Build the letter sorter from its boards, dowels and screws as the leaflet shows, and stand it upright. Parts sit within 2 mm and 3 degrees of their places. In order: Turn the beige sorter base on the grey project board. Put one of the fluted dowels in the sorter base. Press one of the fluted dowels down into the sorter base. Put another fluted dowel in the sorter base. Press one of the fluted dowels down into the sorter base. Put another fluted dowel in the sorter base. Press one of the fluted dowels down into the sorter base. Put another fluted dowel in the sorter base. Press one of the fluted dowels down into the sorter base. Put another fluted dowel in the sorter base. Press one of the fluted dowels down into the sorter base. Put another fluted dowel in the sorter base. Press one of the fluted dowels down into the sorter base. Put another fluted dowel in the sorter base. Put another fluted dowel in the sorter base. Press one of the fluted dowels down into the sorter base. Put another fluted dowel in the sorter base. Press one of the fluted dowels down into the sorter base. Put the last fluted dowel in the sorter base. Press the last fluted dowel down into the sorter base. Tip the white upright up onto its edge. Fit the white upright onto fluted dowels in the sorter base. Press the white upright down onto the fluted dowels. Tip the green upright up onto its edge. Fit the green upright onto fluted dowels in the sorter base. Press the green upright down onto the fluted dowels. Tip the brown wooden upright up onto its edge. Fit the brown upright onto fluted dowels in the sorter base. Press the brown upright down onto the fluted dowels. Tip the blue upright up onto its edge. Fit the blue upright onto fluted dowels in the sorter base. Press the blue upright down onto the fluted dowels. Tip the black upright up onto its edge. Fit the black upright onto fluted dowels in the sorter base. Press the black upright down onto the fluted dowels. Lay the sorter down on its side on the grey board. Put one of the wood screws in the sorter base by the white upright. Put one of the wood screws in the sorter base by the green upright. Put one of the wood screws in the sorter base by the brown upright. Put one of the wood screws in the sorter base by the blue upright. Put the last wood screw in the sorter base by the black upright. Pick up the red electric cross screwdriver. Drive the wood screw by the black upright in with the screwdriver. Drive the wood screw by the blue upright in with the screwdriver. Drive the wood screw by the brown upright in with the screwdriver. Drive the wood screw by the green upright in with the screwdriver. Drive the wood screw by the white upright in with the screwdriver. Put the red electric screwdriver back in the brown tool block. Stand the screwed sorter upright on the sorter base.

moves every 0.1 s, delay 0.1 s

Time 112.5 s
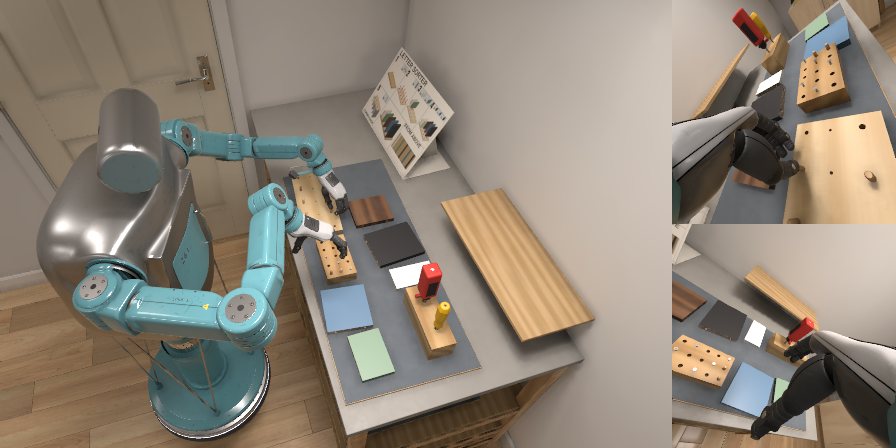C551 R485739423500600500600500496096t515488623i521606624m504606625e456692351 L494789502501600501423500563015t515467624i524438625m507438625e410754538

L501487500
L501481499
L500487499
L500495500
hold
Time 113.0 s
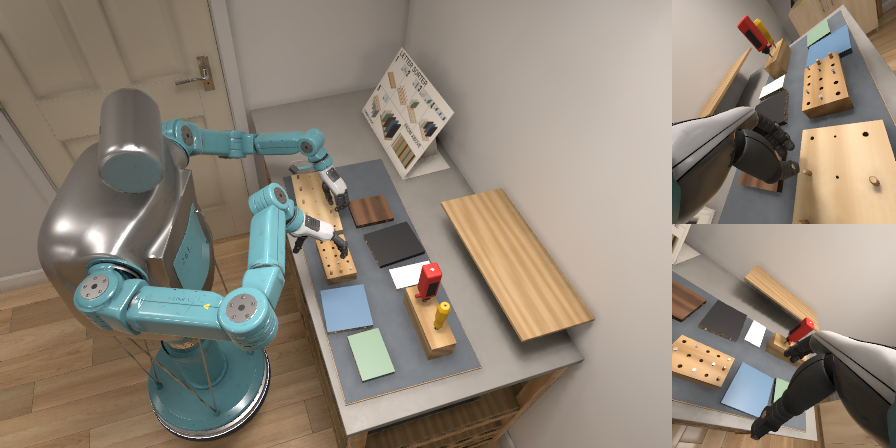C551 R485739423500600500600500496096t515488623i521606624m504606625e456692351 L495784502500600500423500564016t515468625i524438625m507438625e412753539

hold
Lt501500499
L500500495
L500500485
L499499471
L498498458
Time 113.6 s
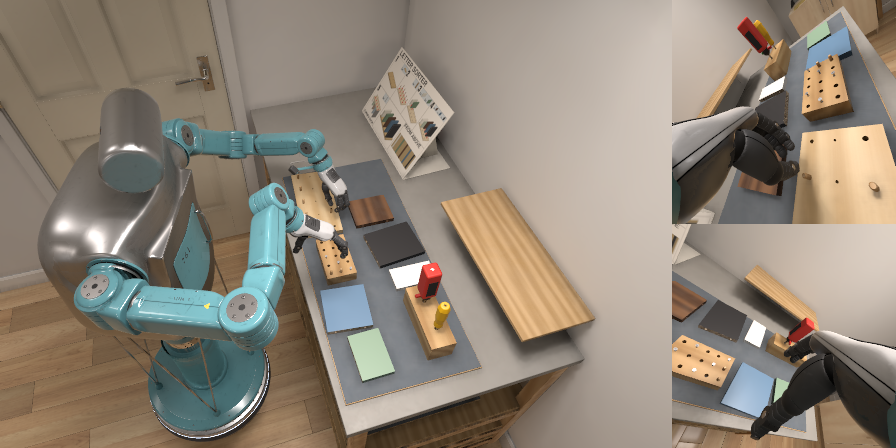C551 R485739424500600500600500496096t515488623i521606624m504606625e456692351 L495783499500600500423500564015t515468624i524438625m507438625e412753538

L497497449
L497496445
L498496443e517514468
L498497443
L497497444
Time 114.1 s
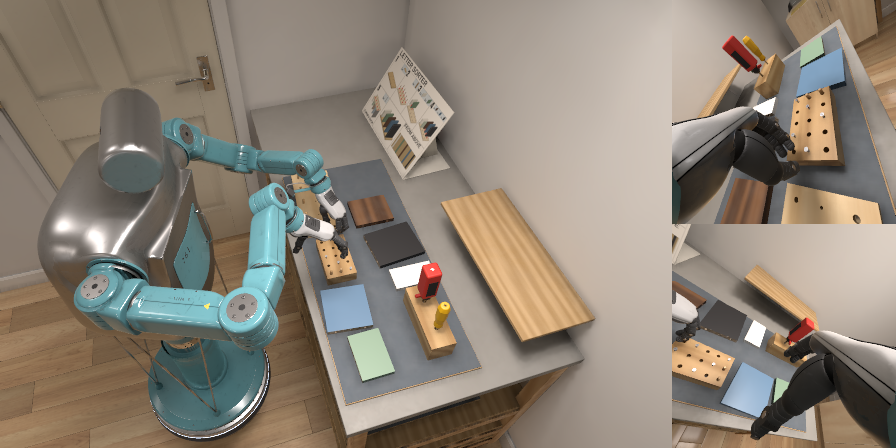C551 R485739424500600500600500496096t515488623i521606624m504606625e456692351 L493782473500600500423500564016t515468624i524438625m507438625e420759526

L497497444
L498497447
L498500454
L498502467
L499504482
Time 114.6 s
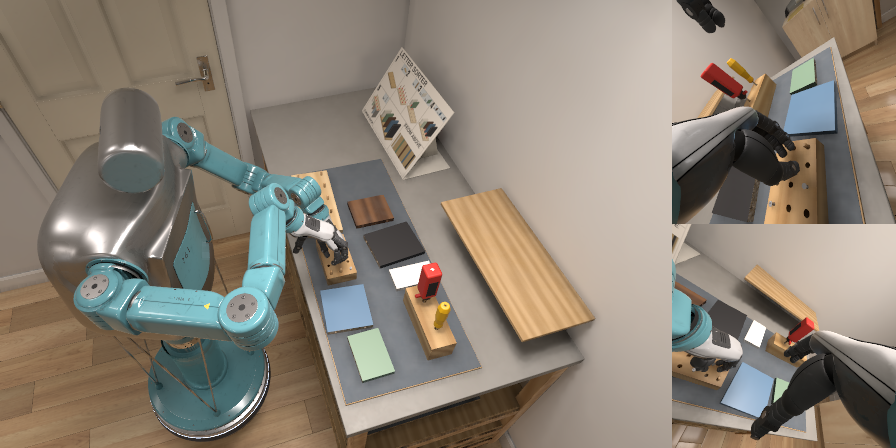C551 R485739423500600500600500496096t515488623i521606624m504606625e456692351 L492781445500600500423500564016t515468624i524438625m507438625e429763507

L500504493
hold
hold
hold
L500504500
L499508500
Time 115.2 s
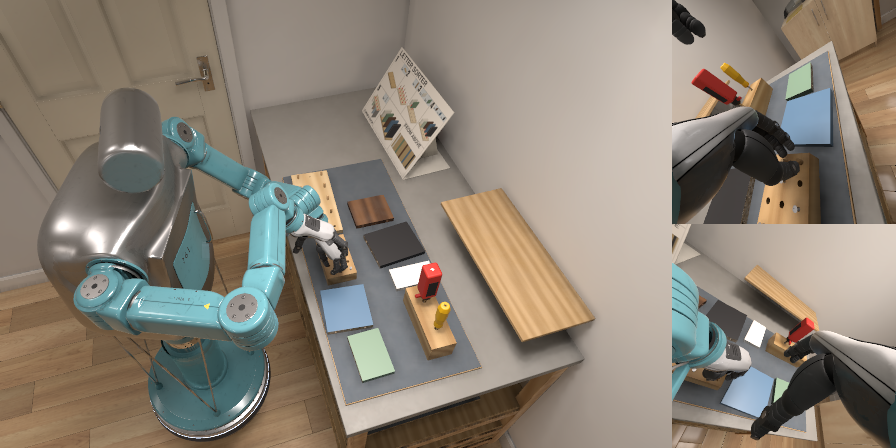C551 R485739423500600500600500496096t515488623i521606624m504606625e456692351 L492782440500600500423500564016t515468624i524438625m507438625e429763504

L499511501
L500512501500500499500
L500511500
L500507500
L500503500
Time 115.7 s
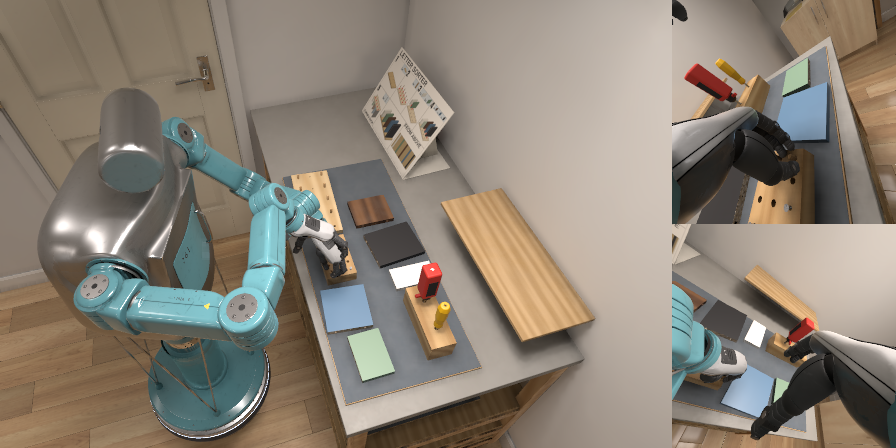C551 R485739423500600500600500496096t515488623i521606624m504606625e456692351 L492787440500600500423500564016t515468624i524438625m507438625e427765505

hold
hold
Lt500497500i500504500m500505500
hold
Li500504500m500505500
Lt500497500i500504500m500505500
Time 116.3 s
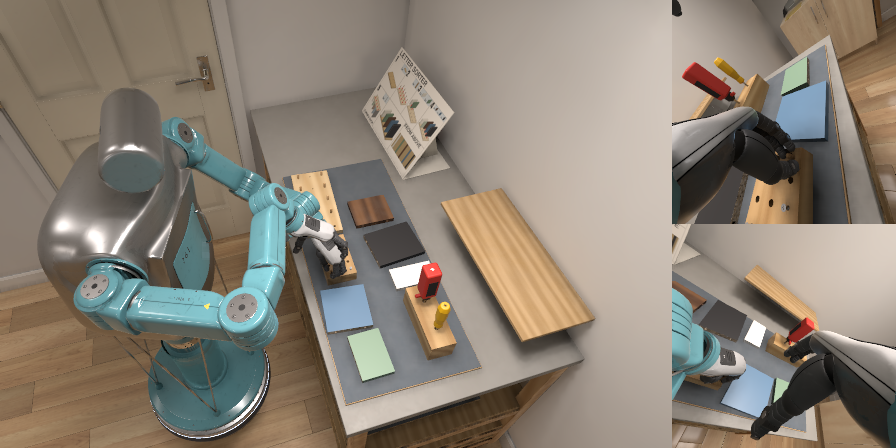C551 R485739423500600500600500496096t515488623i521606624m504606625e456692351 L492788441501600500423500564010t515466624i524441625m507442625e426765505

Li500504500m500505500
Lt500497500i500504500m500505500
Lt499497501i500504500
Li500504500
Lt500499499i499500499
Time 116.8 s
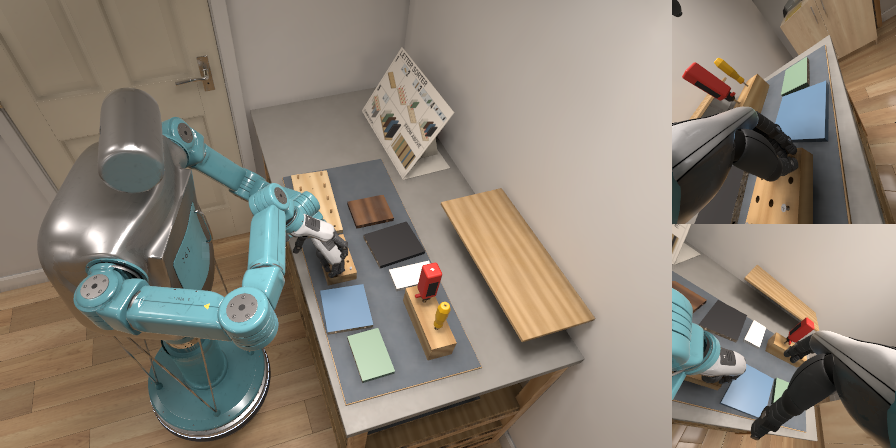C551 R485739423500600500600500496096t515488623i521606624m504606625e456692351 L492788440501600500423500564001t515463624i524446625m507448625e426765505

Li499499499
Lt501497499i499502500m499504499
hold
Lt500497500i500504500m500502500
hold
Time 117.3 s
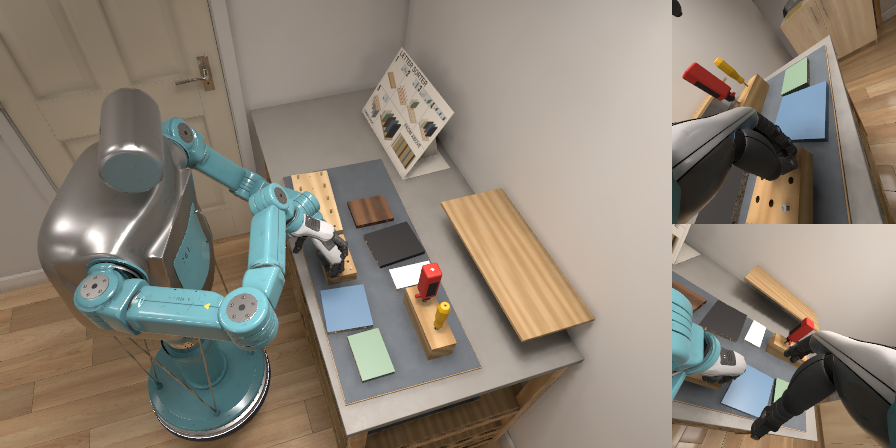C551 R485739423500600500600500496096t515488623i521606624m504606625e456692351 L492788440501600500423500564000t515462624i524446626m506451625e426765505

hold
Lm500501499
hold
hold
hold
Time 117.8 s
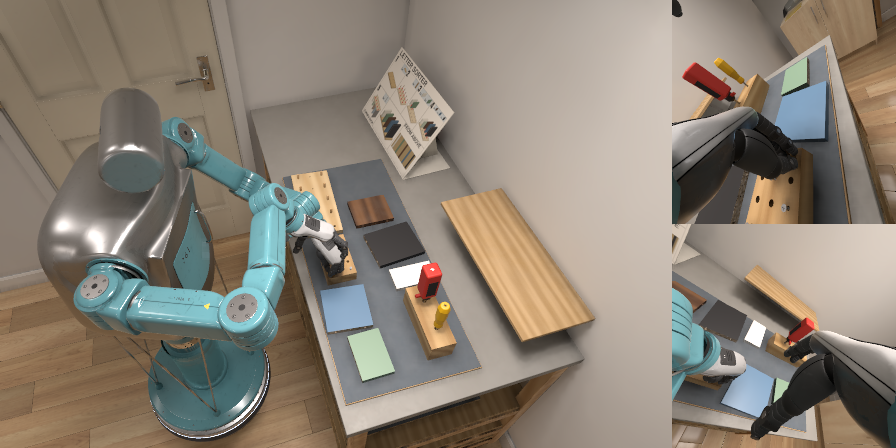C551 R485739423500600500600500496096t515488623i521606624m504606625e456692351 L492788440501600500423500564000t515462624i525447626m506451625e426765505

L500498500
L500495500
L500489500
L500485501
L498482506
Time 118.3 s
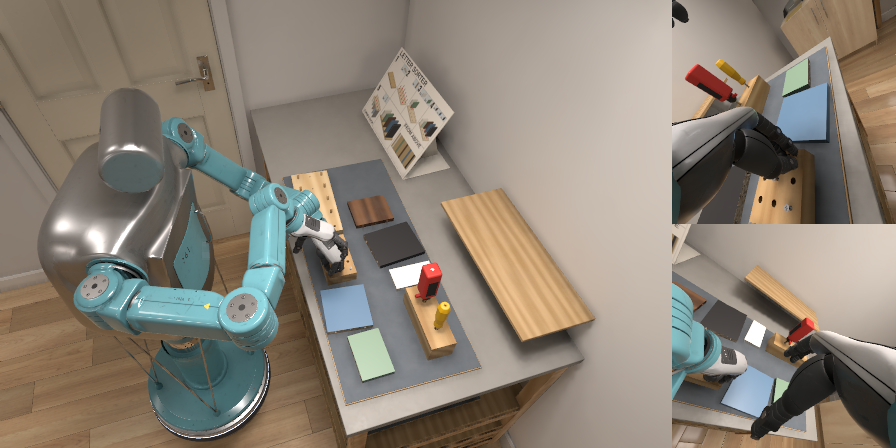C551 R485739423500600500600500496096t515488623i521606624m504606625e456692351 L492786441501600500423501564000t515462624i525447626m506452625e427765505

L494482514
L489487528
L484495540
L481500548
L480502551
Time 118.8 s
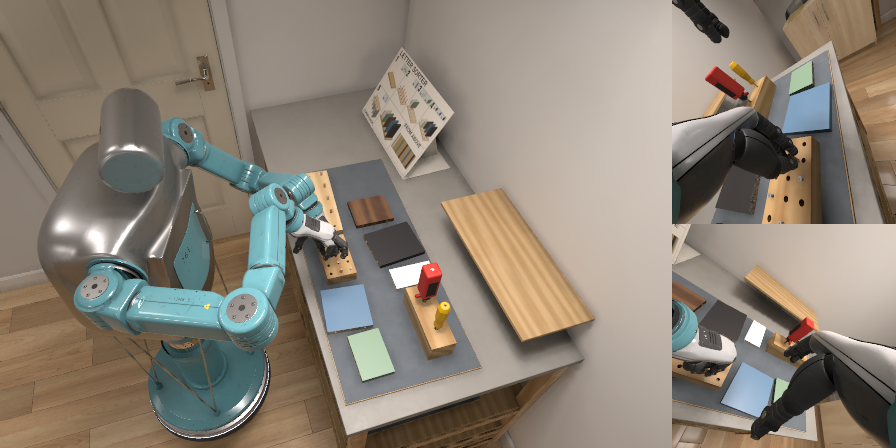C551 R485739423500600500600500496096t515488623i521606624m504606625e456692351 L487779451501600500423501564000t515462624i525447626m506452625e424763514

L480503553e465493540
L480503552
L481506547
L484509541
L490514527
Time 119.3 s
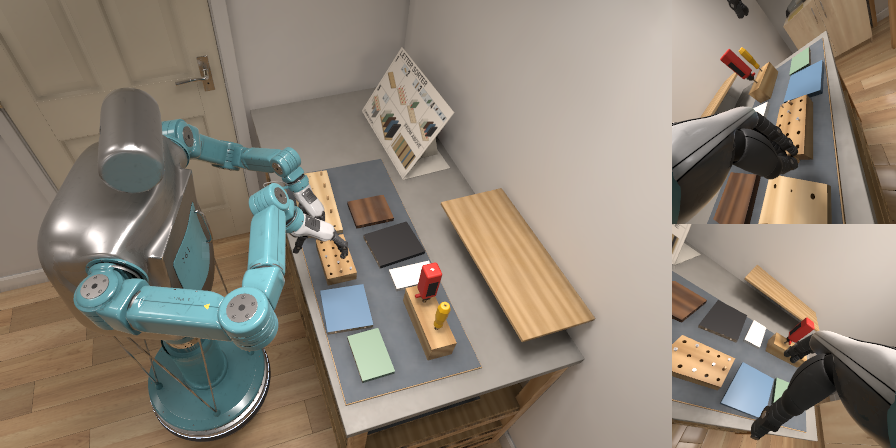C551 R485739424500600500600500496096t515488623i521606624m504606625e456692351 L477780478501600500423501564000t515462624i525447626m506452625e406759535

L495518514
L498515505
L499509502
L500505500
hold
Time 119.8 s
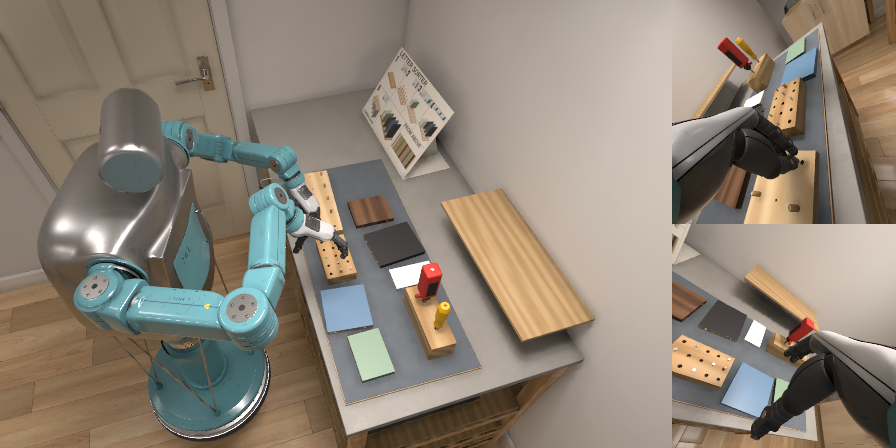C551 R485739423500600500600500496096t515488623i521606624m504606625e456692351 L474787486501600500423501564000t515462624i525447626m506452625e397756539

hold
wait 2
L499501500
L499503500
L499504501
L500504500
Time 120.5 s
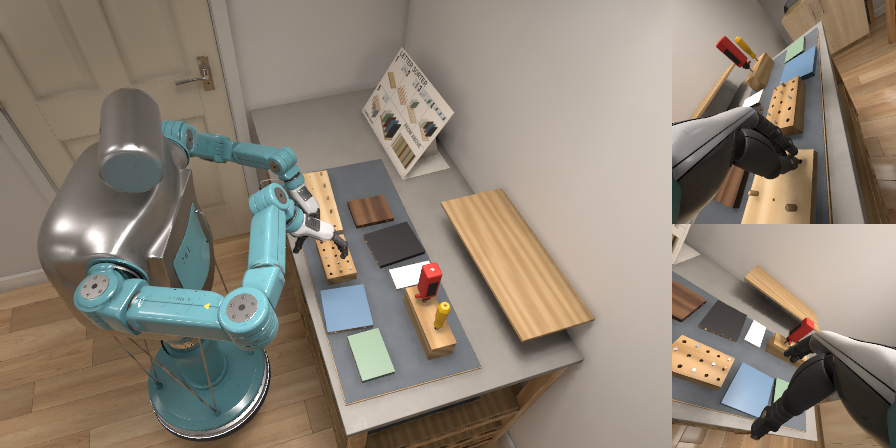C551 R485739423500600500600500496096t515488623i521606624m504606625e456692351 L474788486501600500423501564000t515462624i525447626m506452625e397757539

L500504500
L500504500
hold
L500501500
Li499502499m500501500
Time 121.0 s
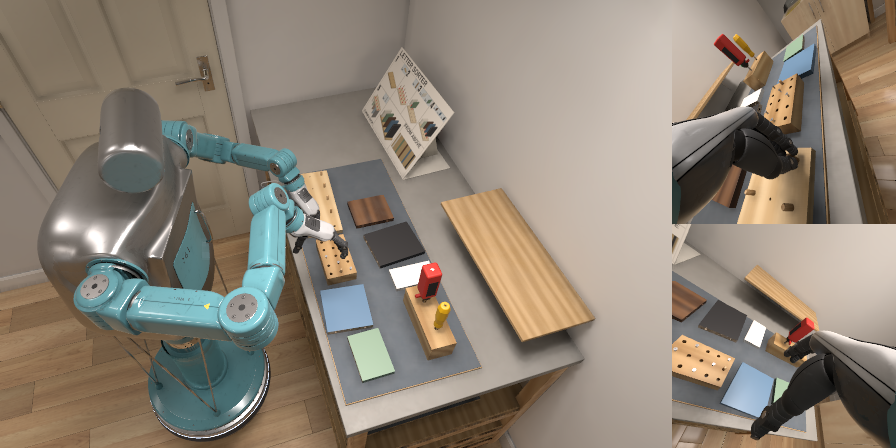C551 R485739423500600500600500496096t515488623i521606624m504606625e456692351 L474790486501600500423501564000t515462624i525447626m506452625e396757539

Lt500500499i499499500m500497501
Lt500504500i500494500m500491501
Lt500506500i501490500m500487500
Li500492499m500488500
hold
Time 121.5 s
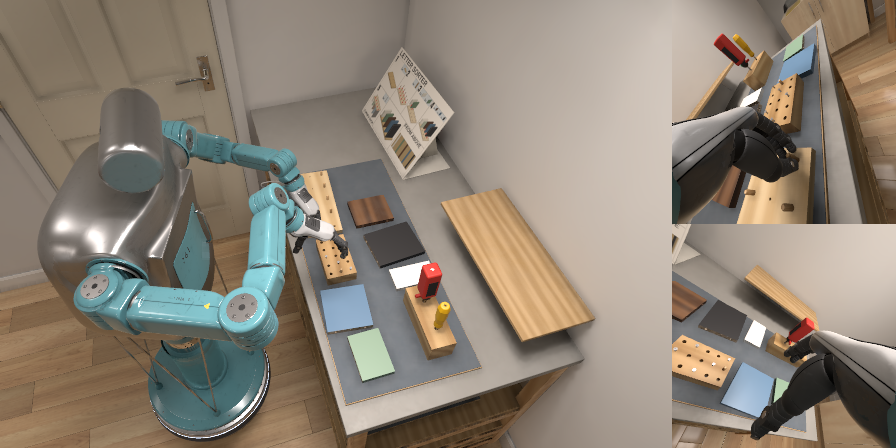C551 R485739423500600500600500496096t515488623i521606624m504606625e456692351 L473790486501600500423500564010t515466624i525440626m506442625e396757539

Li499499499m500498500
Li499500500
L500499500
L500492500
L501485500
L503488498
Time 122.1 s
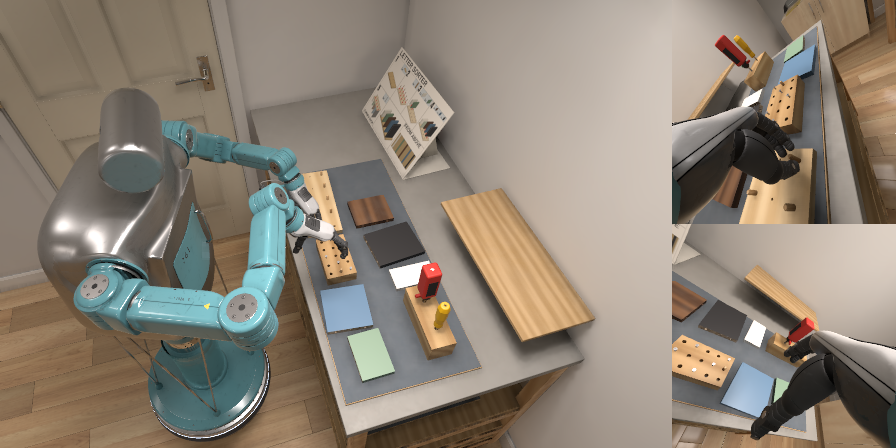C551 R485739423500600500600500496096t515488623i521606624m504606625e456692351 L474788486501600500423501564015t515468624i523438625m506438625e396757539

L505495495
L507501493
L508505493
L505508496
L502510499
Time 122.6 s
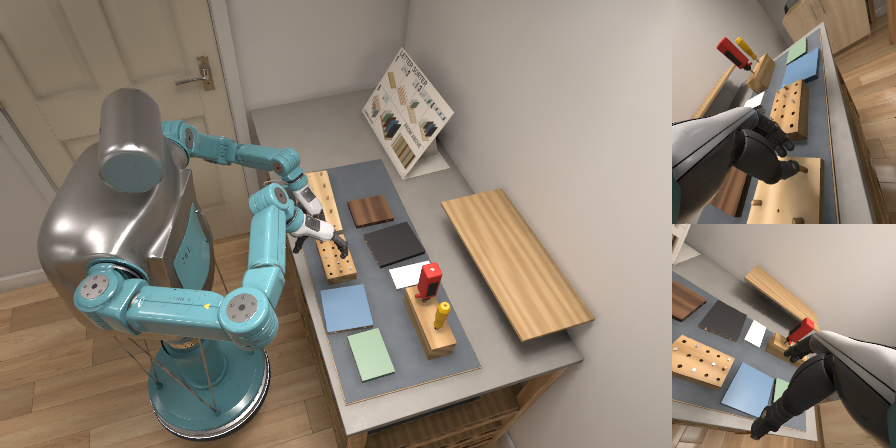C551 R485739423500600500600500496096t515488623i521606624m504606625e456692351 L477787483501600500423500564015t515468624i523438625m506438625e401758537

L499512500
L499513501
L499513501
L499513501
hold
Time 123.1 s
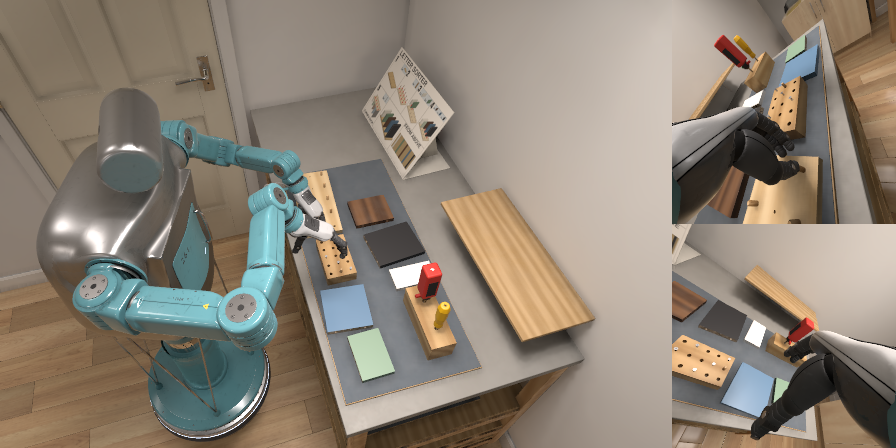C551 R485739423500600500600500496096t515488623i521606624m504606625e456692351 L477789484501600500423501564015t515468624i523438625m506438625e400758537

L500510500t499501501
L500503500
L501494500
L501486500e504499500
L501481499499500500500
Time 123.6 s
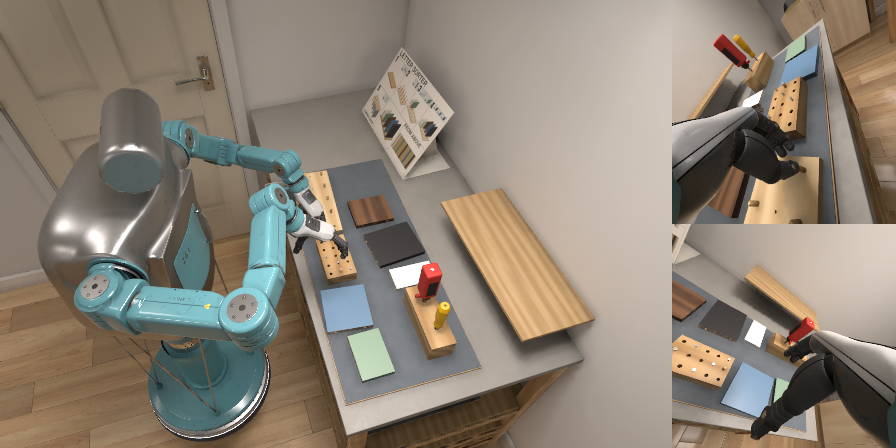C551 R485739423500600500600500496096t515488623i521606624m504606625e456692351 L477788484500600500423500564016t515468625i523438625m506438625e401758537

L500487499
hold
hold
hold
hold
